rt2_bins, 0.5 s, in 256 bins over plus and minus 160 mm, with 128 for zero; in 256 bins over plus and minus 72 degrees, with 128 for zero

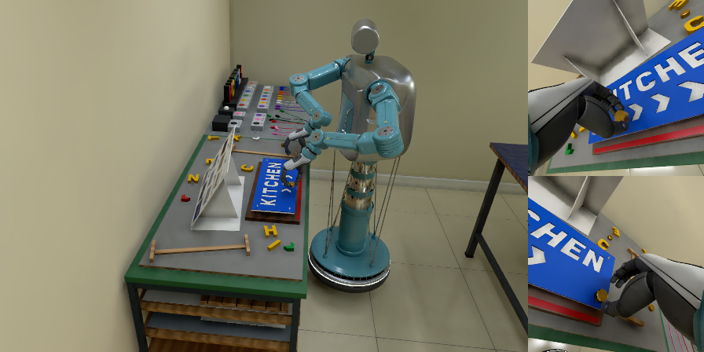R 375 77 925, 2 -2 -100, 90 -43 3, 41, tips 15 19 124, 24 74 125, 7 75 125. L 427 347 927, -1 0 -100, -99 -14 0, 19, tips 15 -28 124, 24 -63 125, 6 -63 125. Base. Camera 686 1811 1820, -8 -86 -50, -100 8 2

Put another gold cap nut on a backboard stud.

0 128 131 126 128 128 128 146 128 128 128 128 128 128 128 128 128 143 207 120 128 127 143 243 128 128 128 128 128 128 128 128 128 128 128 128
